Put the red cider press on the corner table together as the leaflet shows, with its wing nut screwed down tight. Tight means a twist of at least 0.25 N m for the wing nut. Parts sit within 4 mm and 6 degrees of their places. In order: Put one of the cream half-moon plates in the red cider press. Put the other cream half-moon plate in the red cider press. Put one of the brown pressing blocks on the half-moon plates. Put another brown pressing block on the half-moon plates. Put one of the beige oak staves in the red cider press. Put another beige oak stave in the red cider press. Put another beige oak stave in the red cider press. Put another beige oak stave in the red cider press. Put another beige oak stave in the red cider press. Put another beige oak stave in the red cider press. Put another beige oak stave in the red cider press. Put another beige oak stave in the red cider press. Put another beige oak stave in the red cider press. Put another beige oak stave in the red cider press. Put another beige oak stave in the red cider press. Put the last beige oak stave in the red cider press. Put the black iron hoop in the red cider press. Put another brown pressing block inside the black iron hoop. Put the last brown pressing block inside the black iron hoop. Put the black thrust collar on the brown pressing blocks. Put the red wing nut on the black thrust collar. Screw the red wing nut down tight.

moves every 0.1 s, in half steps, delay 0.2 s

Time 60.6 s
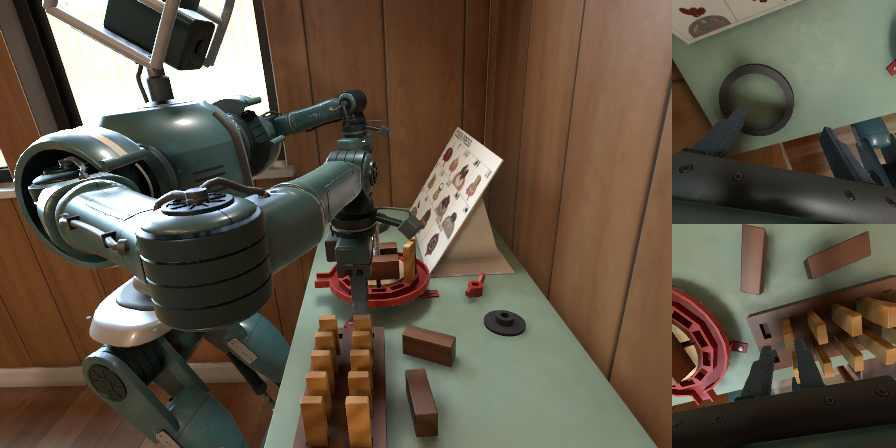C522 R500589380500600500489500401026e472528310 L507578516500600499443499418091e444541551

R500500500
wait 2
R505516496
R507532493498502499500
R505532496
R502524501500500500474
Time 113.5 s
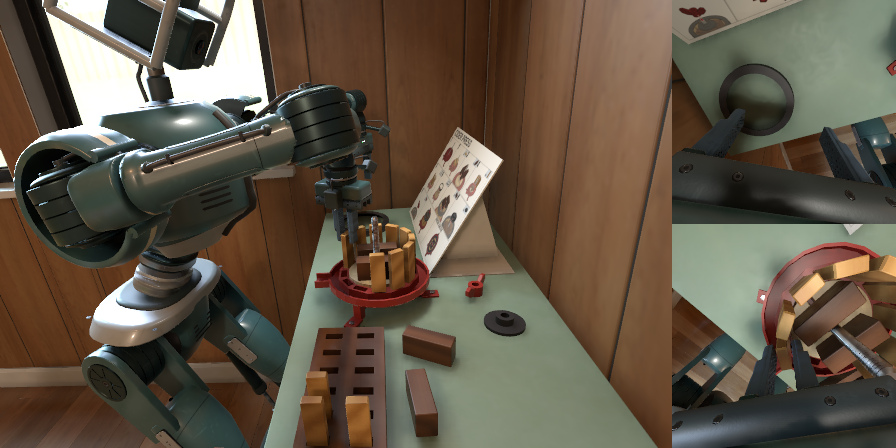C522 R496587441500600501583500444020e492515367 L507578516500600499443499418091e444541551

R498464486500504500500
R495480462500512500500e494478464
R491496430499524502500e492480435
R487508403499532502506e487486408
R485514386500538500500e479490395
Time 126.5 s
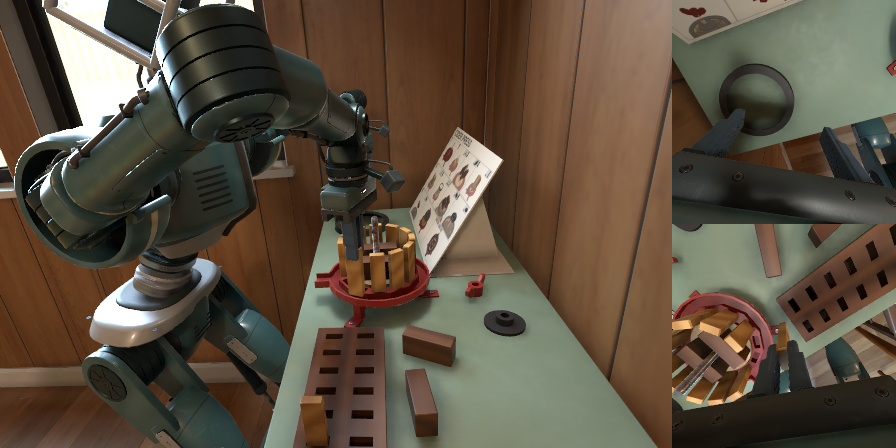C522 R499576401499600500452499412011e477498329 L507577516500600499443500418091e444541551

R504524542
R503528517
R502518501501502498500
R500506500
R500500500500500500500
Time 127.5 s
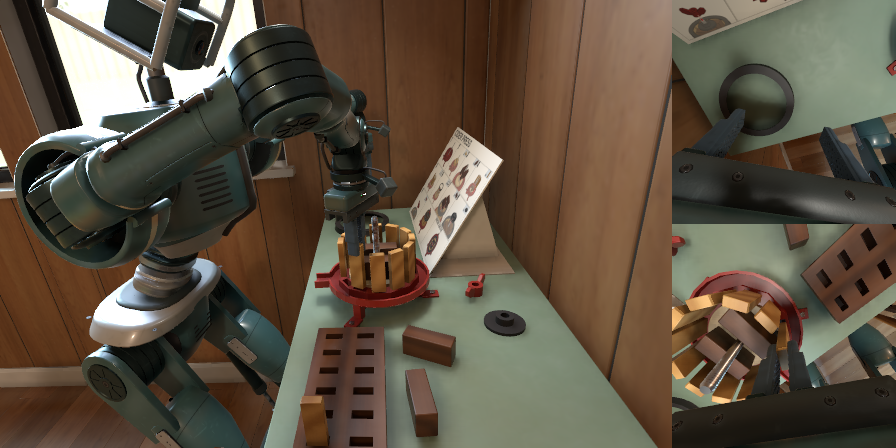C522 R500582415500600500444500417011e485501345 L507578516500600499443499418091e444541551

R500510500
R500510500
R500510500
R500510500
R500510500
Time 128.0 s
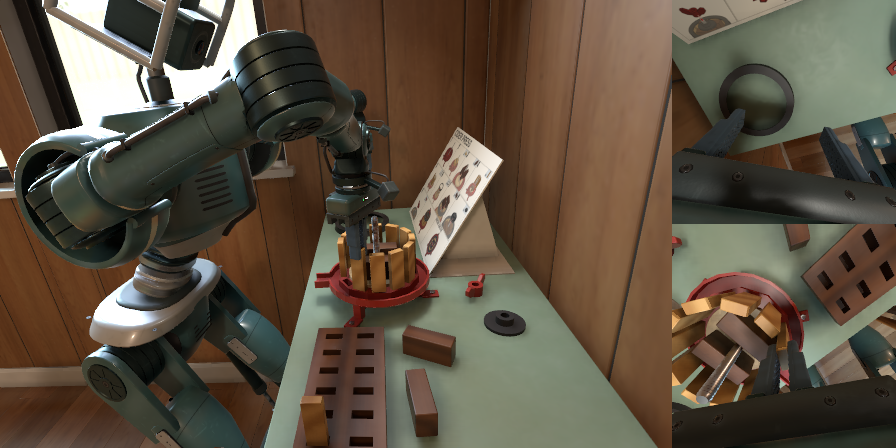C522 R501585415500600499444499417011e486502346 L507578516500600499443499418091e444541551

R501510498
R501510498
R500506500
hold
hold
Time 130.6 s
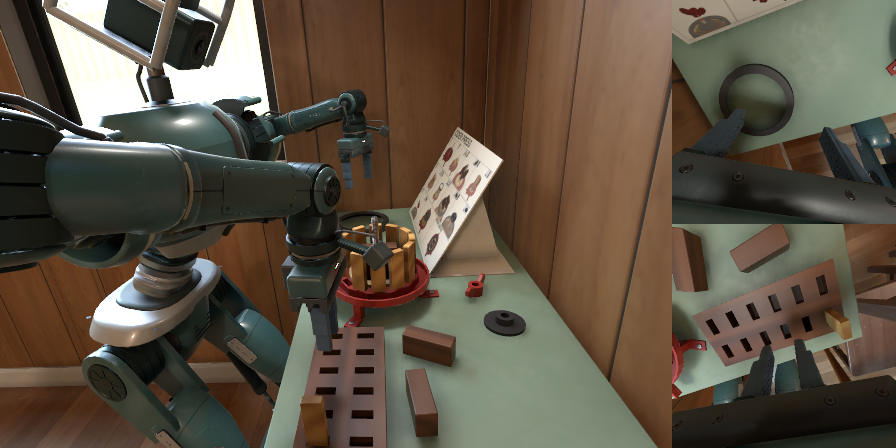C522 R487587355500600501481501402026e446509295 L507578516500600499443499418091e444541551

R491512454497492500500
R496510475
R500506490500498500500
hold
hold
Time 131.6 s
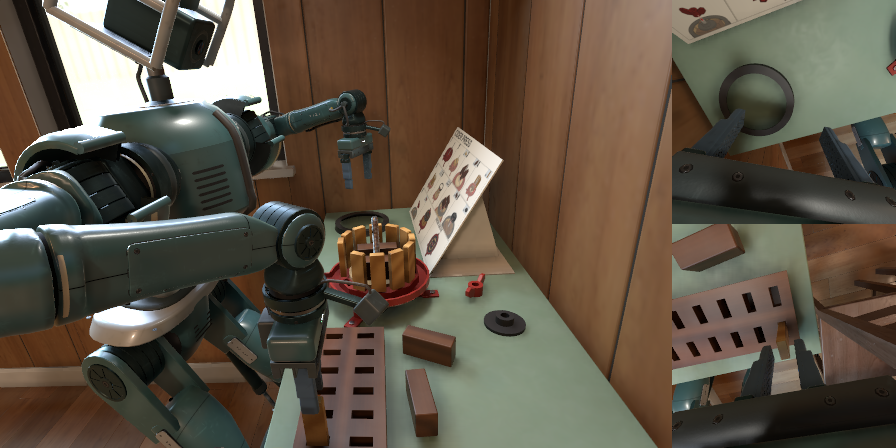C522 R482593338500600499491499400026e429519288 L507578516500600499443499418091e444541551

R499512502
R500506500
hold
hold
R500474500
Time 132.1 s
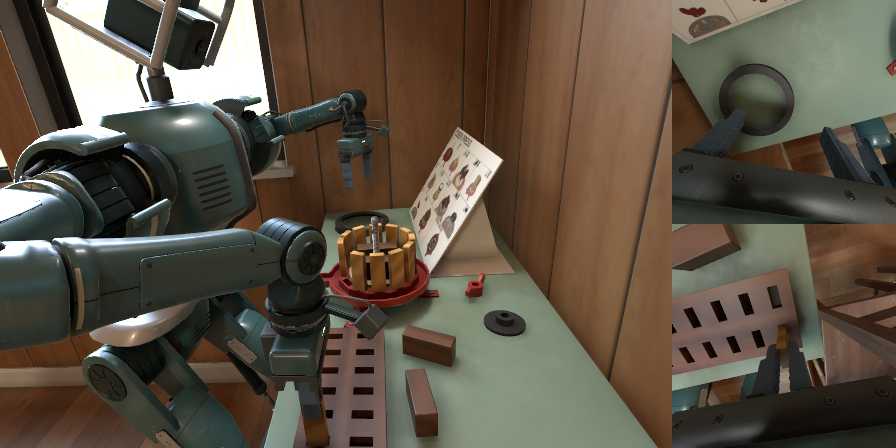C522 R482596339500600500491500400011e431520288 L507578516500600499443499418091e444541551

R500446500
R500434507501502498500
R498438520500506500500
R494458550500514500500e531462515
R493480583500526500500e565454526
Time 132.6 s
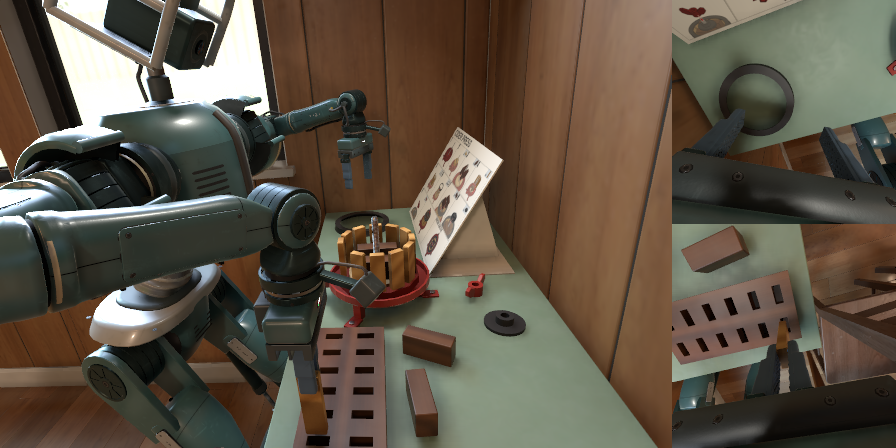C522 R482585339500600500489500401011e428518288 L507578516500600499443499418091e444541551

R489492610500534500500
R489496624502538501500
R488496628502540501500
R488494631503540500500e614454595
R492494634503542500500e605456611
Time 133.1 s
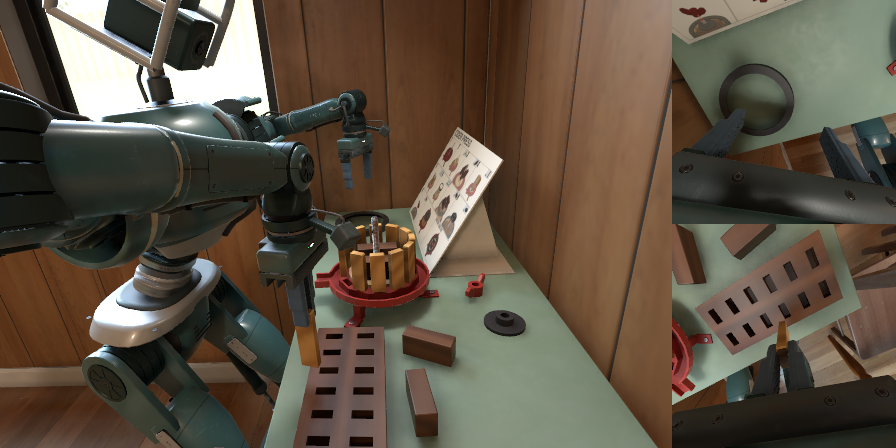C522 R480581363500600499465499406011e448506297 L507577516500600499443500418091e444541551

R496494631503542500500e593466622
R506494631503542500500e578476626
R521492627503544500500e561484621
R547494611503544500500e546496605
R566496590503540500500e533506582
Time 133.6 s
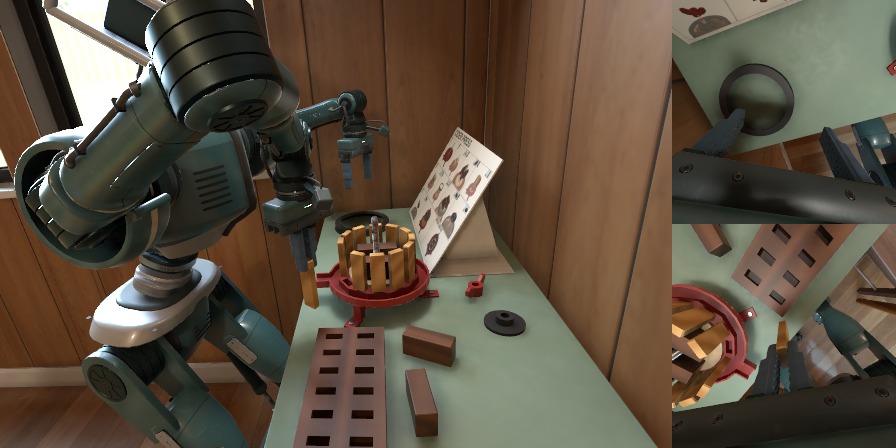C522 R478579402499600499428499430011e476495329 L507578516500600499443500418091e444541551

R568500567503532500500e523512561
R558504546503522500500e517514541
R537516524503512500500
R516524509501506498500
R506518502
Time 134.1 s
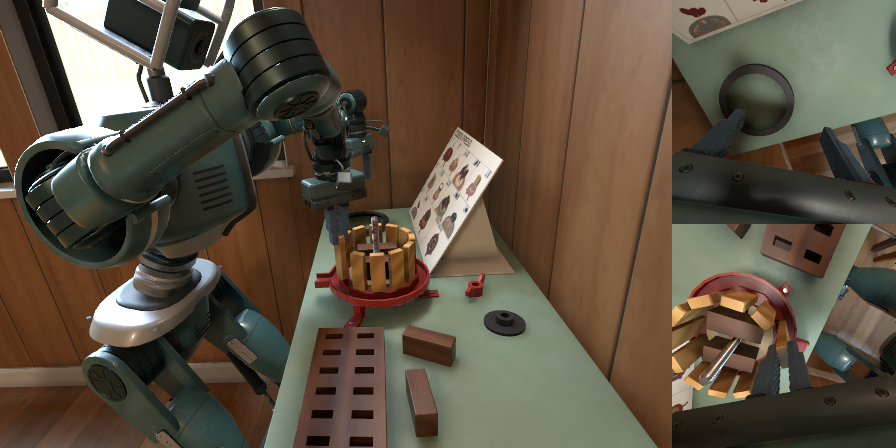C522 R493579421499600500411499455011e485497350 L507578516500600499443500418091e444541551

hold
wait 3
R500500500
R500504500
R500508500
R500510500
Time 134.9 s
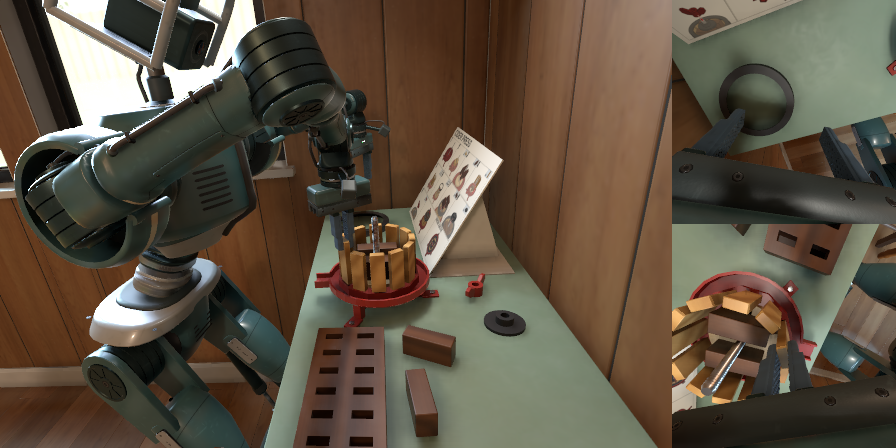C522 R494583422500600500410500456011e486499352 L507578516500600499443499418091e444541551

R500510500
R500510500
R500510500
R500510500
R500512500
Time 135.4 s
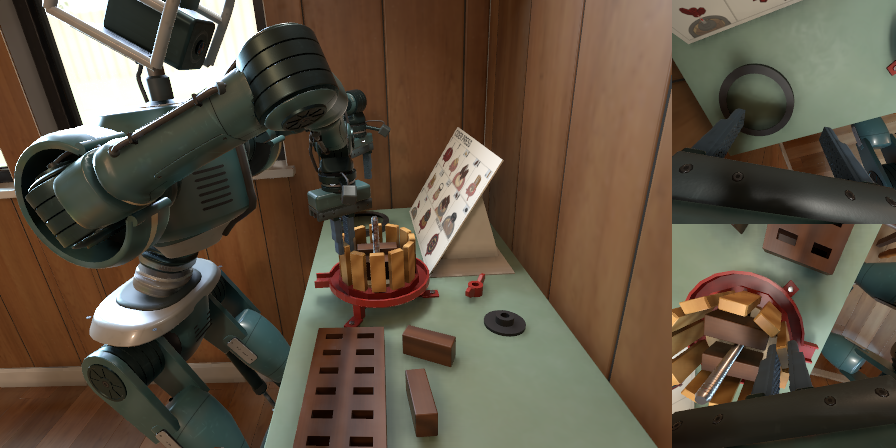C522 R494585422500600500410500456011e487500352 L507578516500600499443499418091e444541551

R500508500
R500504500
hold
hold
R500500500
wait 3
R500500500500500500510
R500500500500500500509
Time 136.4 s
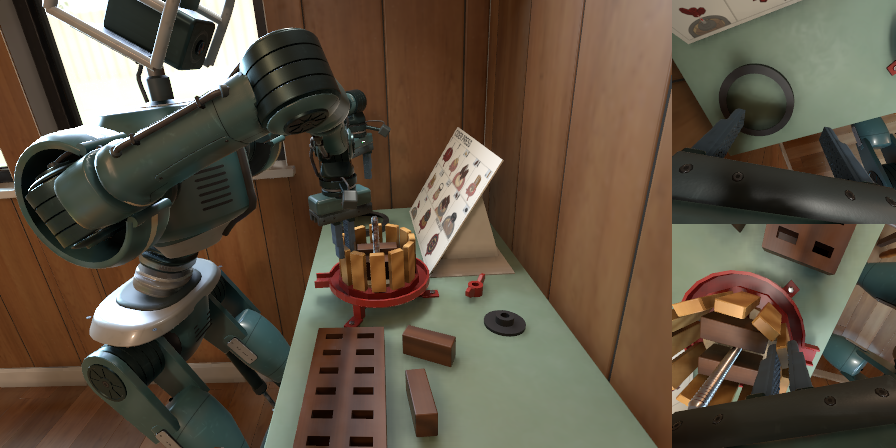C522 R494587422500600500410500456011e487501353 L507578516500600499443499418091e444541551

hold
hold
R501492498 L497508500500500500460
R501476496 L490528500500500500460
R501466481500496500500 L480554501500500500460
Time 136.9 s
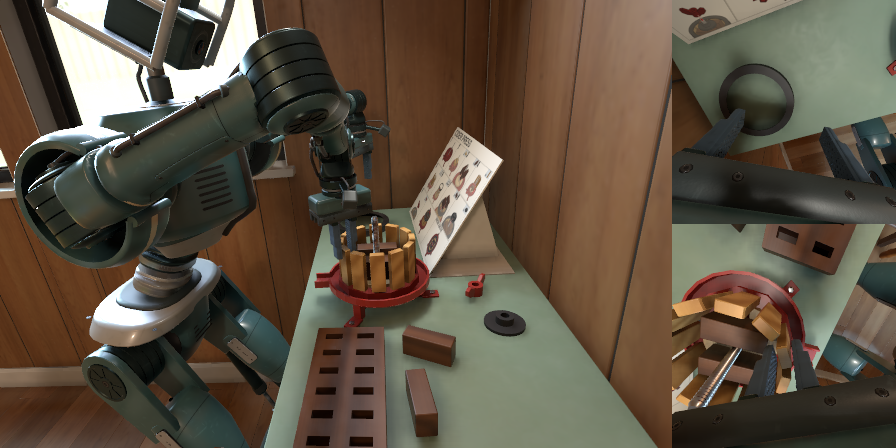C522 R494587422500600500410500456020e487501353 L507578516500600499443499418091e444541551

R507468451498490499500 L470580504500500500460e455512495
R511474422500482500500 L468592504500500500462e453512494
R514476397500476500500 L470586501e459506496
R517476382500474500500 L476568500e473502496
R519482379500474500500 L484546501e485502497
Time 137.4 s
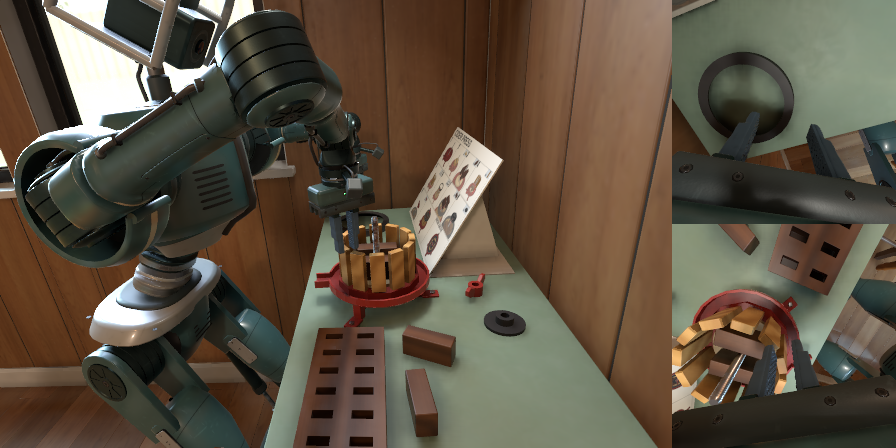C522 R496580412500600500414500449020e483498342 L502594516500600499443499418054e435543550

R519490376499474502500 L493528503
R519498376497474500500
R518504378498472499500e433524421 L498502499
R518510378500472500500e432526430
R516512384499476502500e438528442
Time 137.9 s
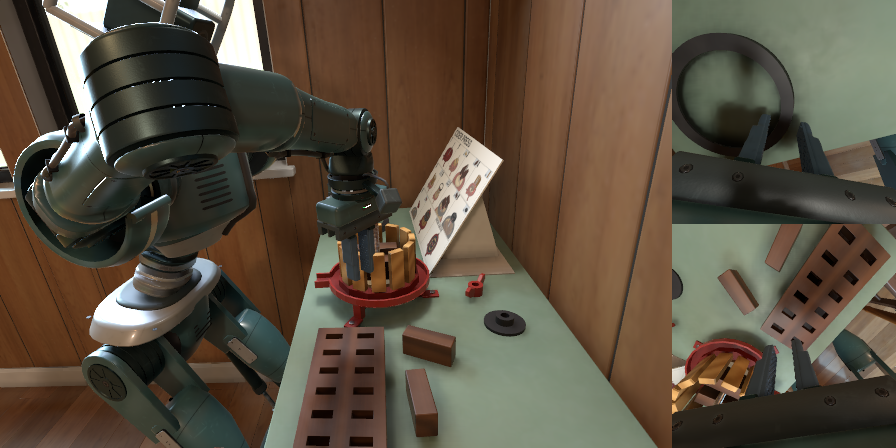C522 R501575378500600501429500429020e468502313 L498606516500600499443499418034e431543550

R514514397499478502500e448526456
R513512419498482499500
R509508445498488499500
R505504469498492499500
R502502487
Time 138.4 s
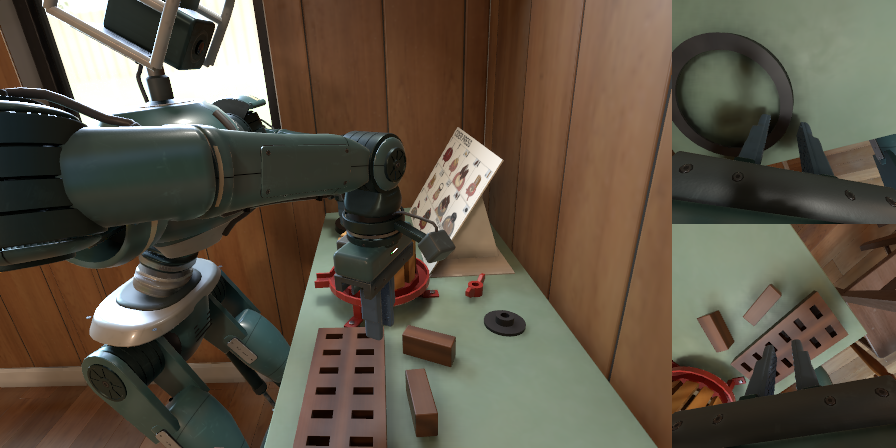C522 R506579349500600501447501415020e451509298 L498606516500600499443499418034e431543550

hold
hold
L497522500
L494544498503500500500
L496544499
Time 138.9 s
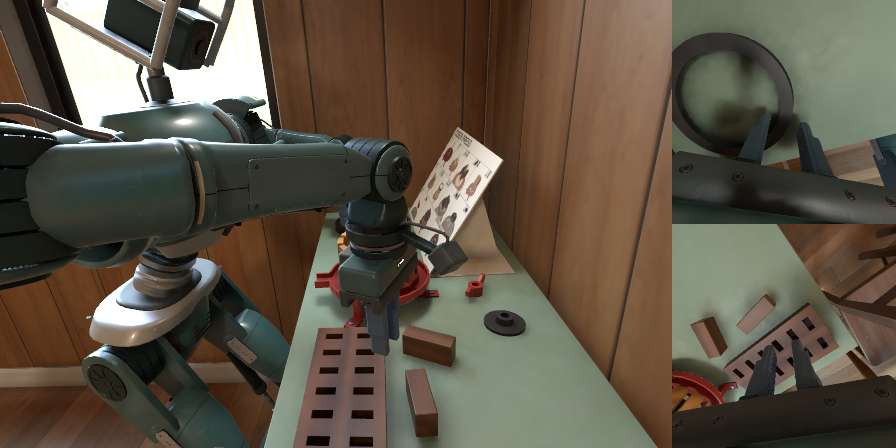C522 R506579345500600500450500414020e449510296 L498606516500600499443499418034e431543550

L499532502
L500516500
hold
hold
L500500500500498500466
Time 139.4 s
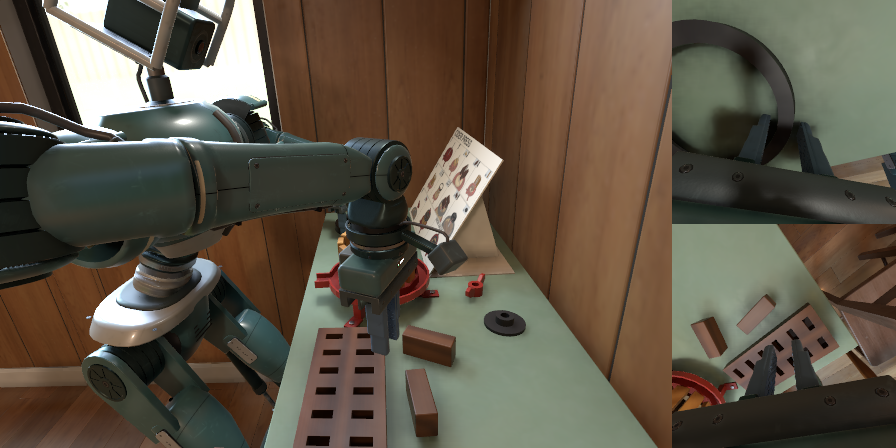C522 R506579345500600500450500414020e450510296 L497615516500600500443500418034e433542550

hold
hold
hold
hold
hold
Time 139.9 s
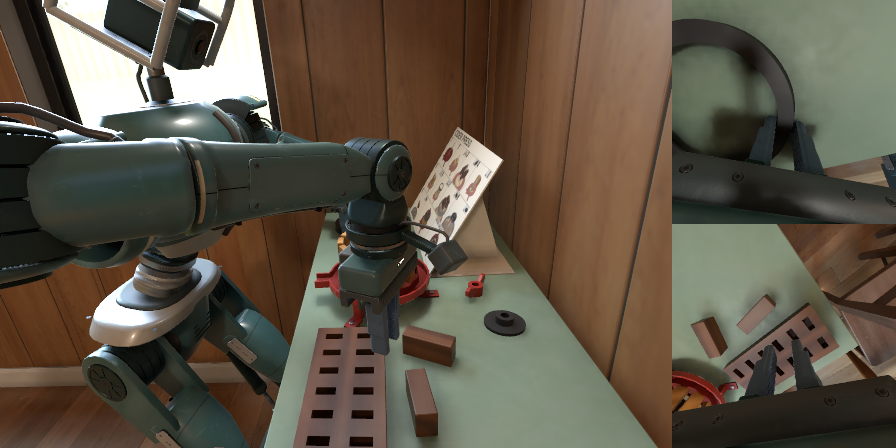C522 R506579345500600500450500414020e450510296 L497615516500600500444500417021e433542550

hold
hold
L501476498
L503452492501502498500
L507442466501506498500
L512440438500510500500
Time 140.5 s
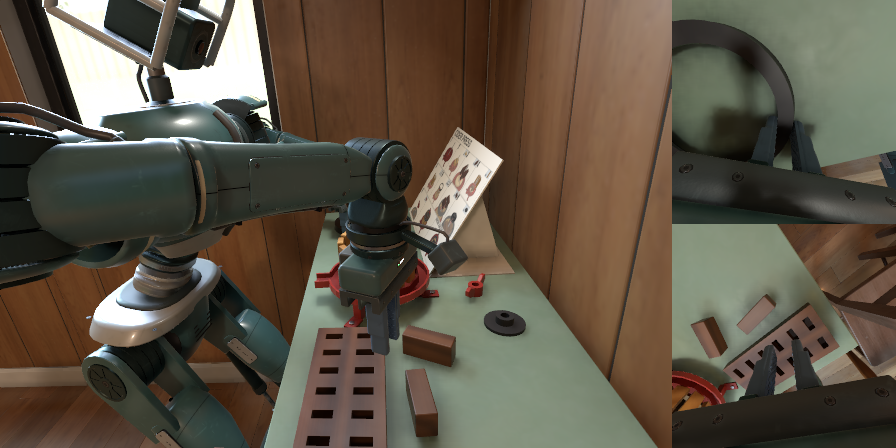C522 R506579345500600500450500414020e450510296 L497613516500600500444500417018e433542550

L519438413500514500500
L521438400500516500500
L520436395500516500500
L520436395500516500500
L522438396498516499500
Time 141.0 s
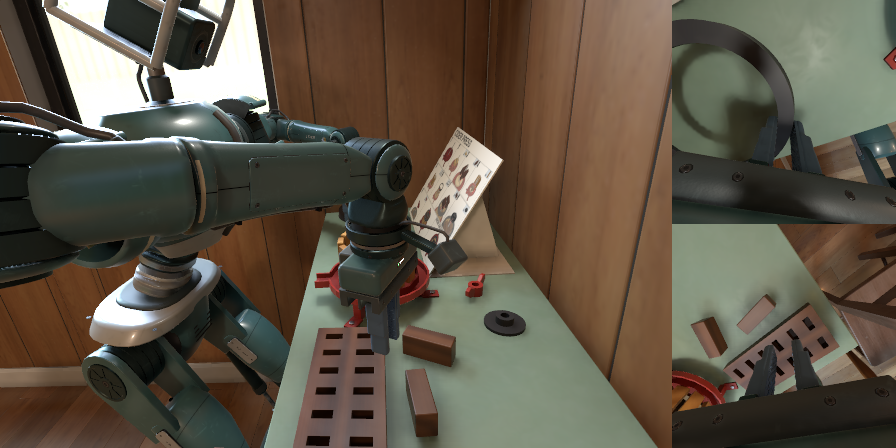C522 R506579345500600500450500414020e450510296 L500599501500600499437499422017e449537552

L523438394500516497500e627434448
L522436393500516497500
L520434395500516500500
L515436396500518500500
L509438394498518499500
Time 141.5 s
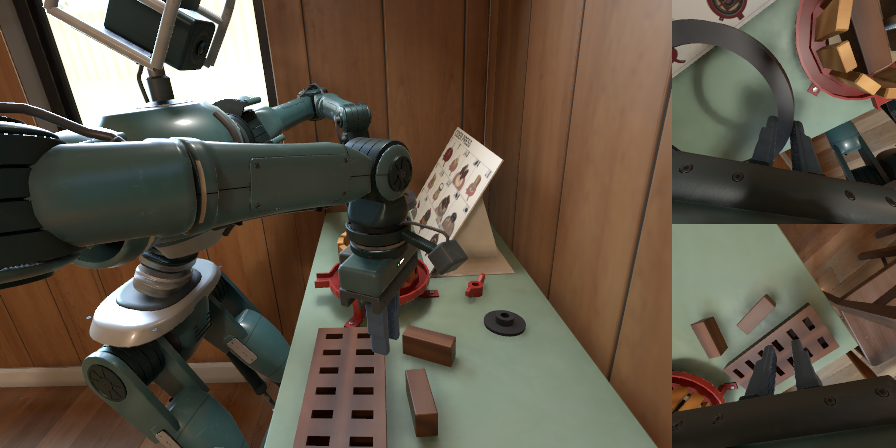C522 R506579345500600500450500414020e450510296 L507580468500600499425499434017e484521540

L497436393498516499500e563438407
L482436397498516499500e548438404
L461442406498516499500e533444411
L445452418498516499500e523452418
L449470437498512499500e514464434
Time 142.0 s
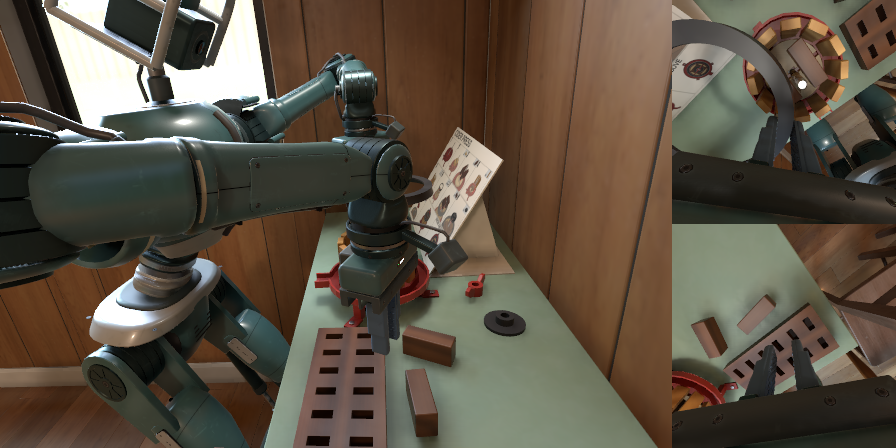C522 R506579345500600500450500414020e450510296 L507562439499600499415498447017e505503514

L458492456500510500500e511478449
L474530474e514500463
L488564489e518518478
L497576498e518528485
L500572500500500497500e516528487
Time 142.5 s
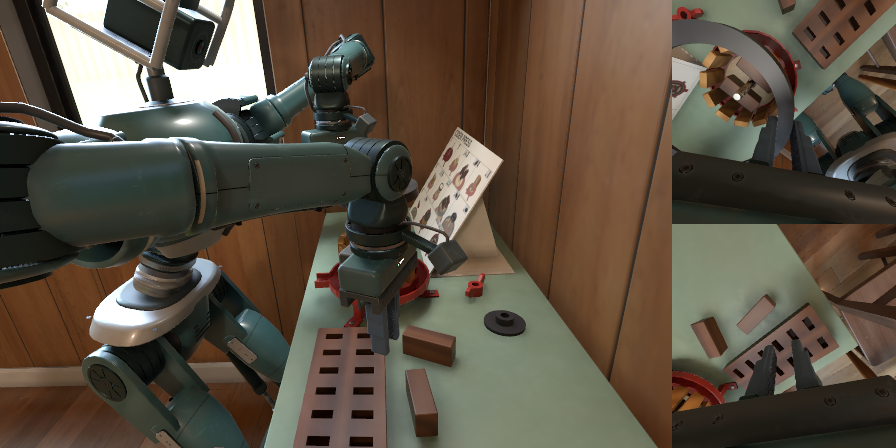C522 R506579345500600500450500414020e450510296 L496557424498600499410498457017e510496497

L502554501e512522489
L502534501e507512490
L500516500
hold
hold
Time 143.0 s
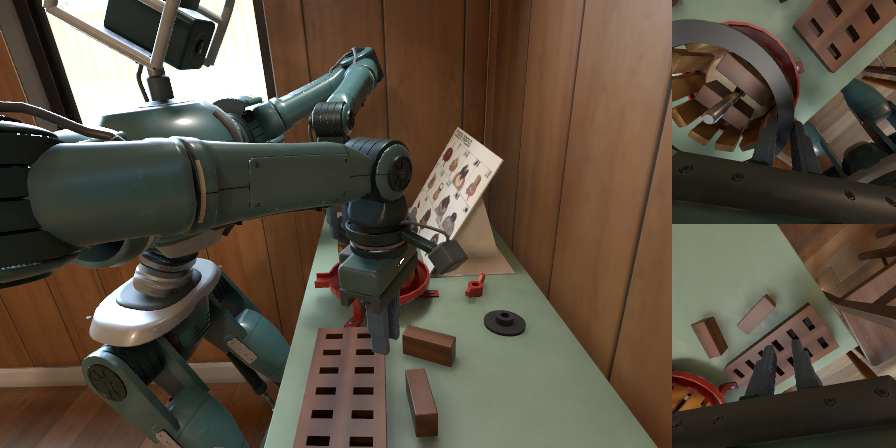C522 R506579345500600500450500414020e450510296 L495576423498600498410498457017e514503494

L502498501
L503502500
L503506500
L501508498
L501510498501502496500
L501510498
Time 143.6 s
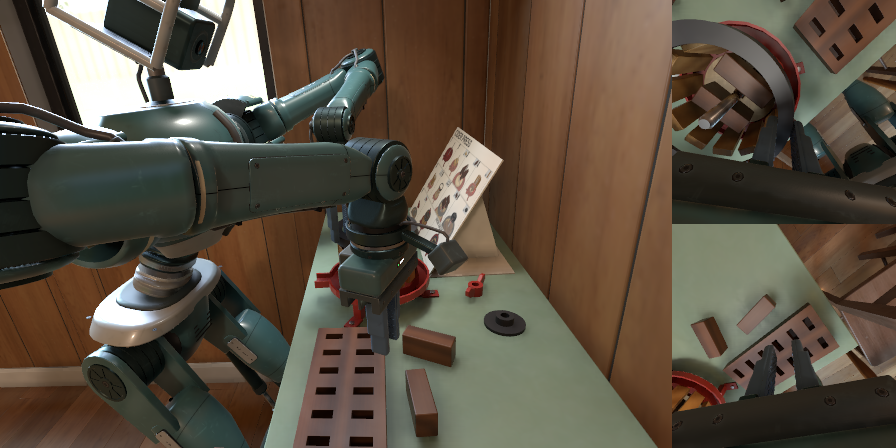C522 R506579345500600500450500414020e450510296 L495577423499600498410498457017e514504494

L500508500501500498500
L502506501
L502506501
L500508500
L500510500
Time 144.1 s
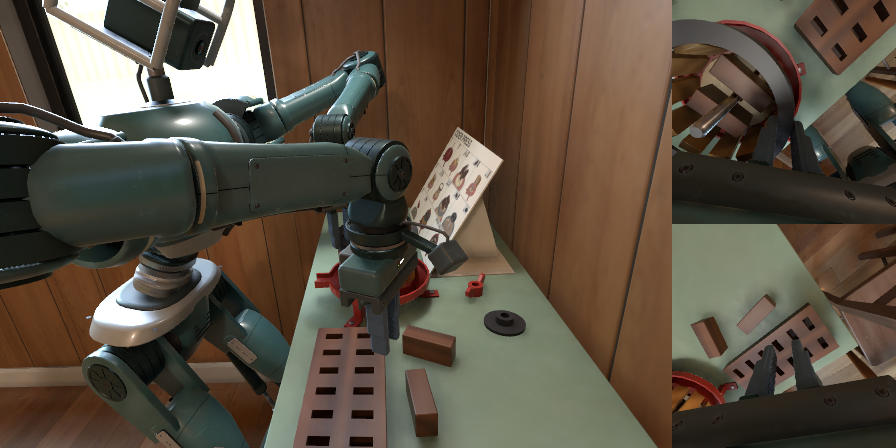C522 R506579345500600500450500414020e450510296 L495580423499600498410499457017e515505493

L500510500
L500508500
hold
hold
L502502501500500500510
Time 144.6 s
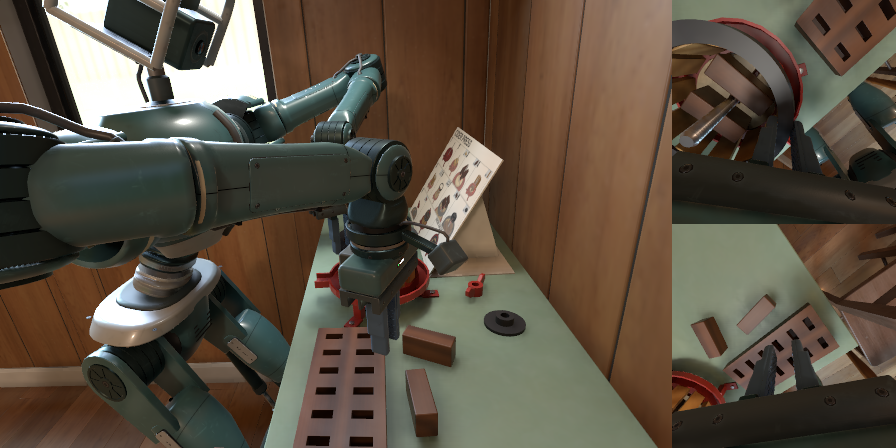C522 R506579345500600500450500414020e450510296 L495583423499600498410499457017e516507492

L502502501500500500509
hold
hold
R502504501500506500525 L500492500
R509516501500522500500 L500472503
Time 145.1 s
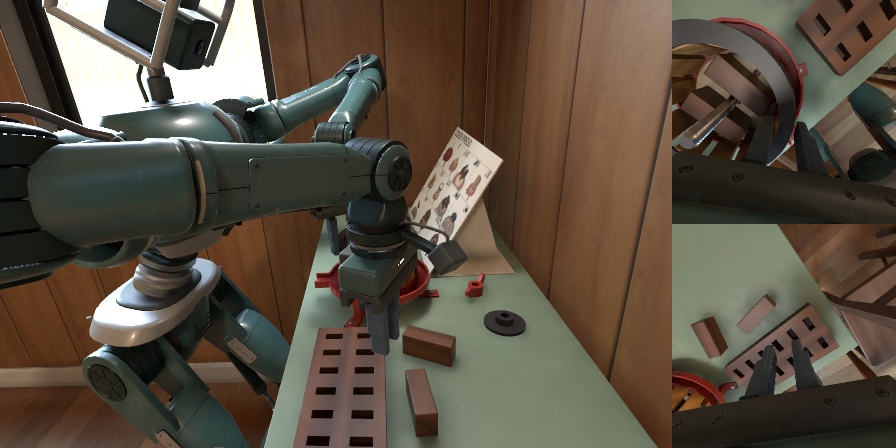C522 R506579345500600500450500414020e450510296 L495584423499600498410498457026e516507492

R518530503500542503500 L504464515
R528544505502562501500 L513476544
R534554504500576500500e536510518 L525490572
R535558505498582499500e540508523 L533498599
R533554506498578499500 L538500617501500498500e432528628
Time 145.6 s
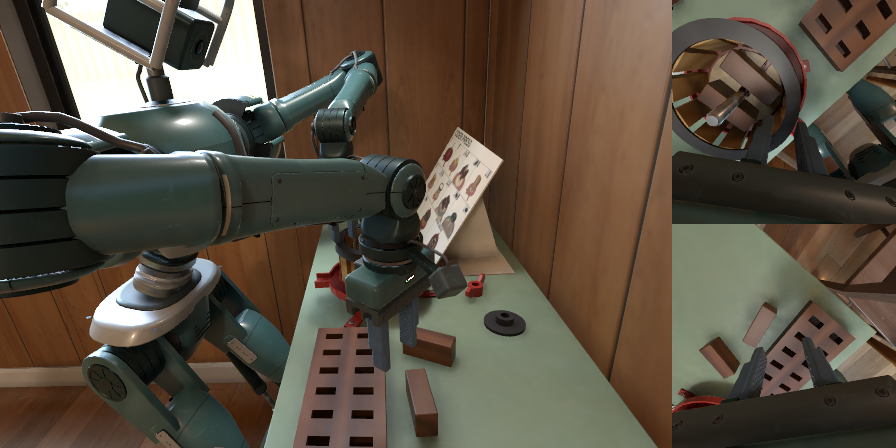C522 R510585345499600501426500433045e454512298 L497578427500600498410499457026e513505499

R527548504500568500500 L537500624e415536628
R522538503500554500500 L532500625
R515530503500534500500 L525500628
R507520500500518500500 L519500629
R503508500501508498500 L512500628504500498500
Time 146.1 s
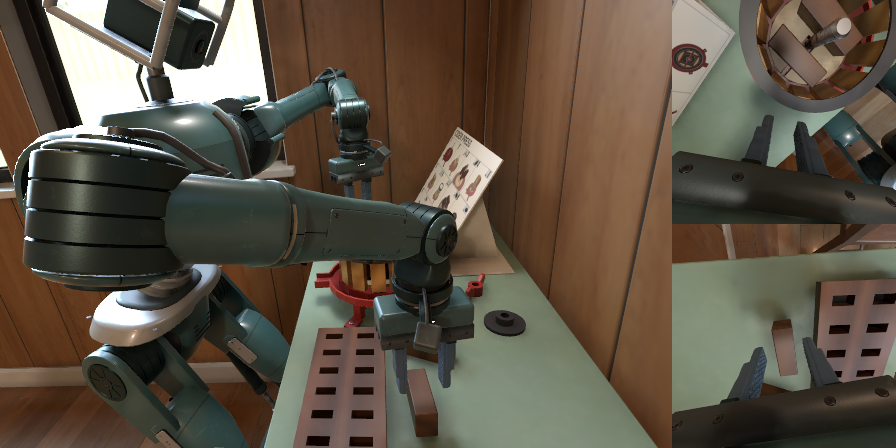C522 R518599347499600500401499490045e463516303 L505577455500600498410499457026e493515533

L507500629
R500500500 L503500632
L499500626e398570516
L497500613e418558506
L497500588e437532502
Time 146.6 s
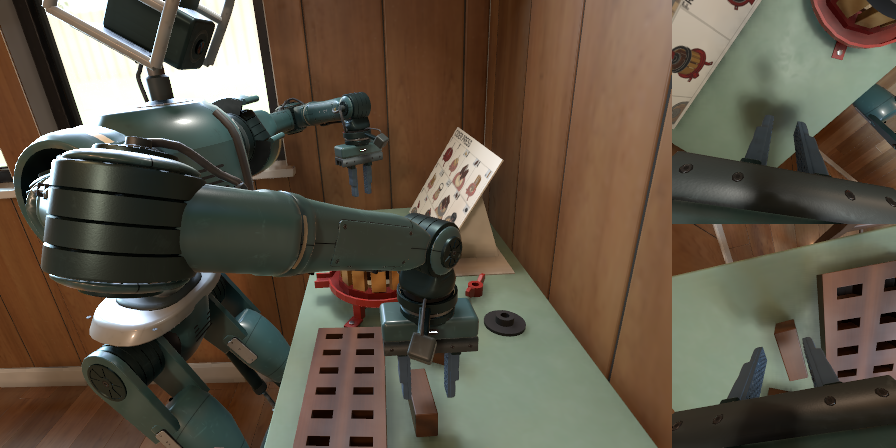C522 R519602347500600501400500503045e464517304 L508578494500600498410499457026e459534550

L498498562503500500500e460506501
L501498537e479490502
L501500516
hold
hold
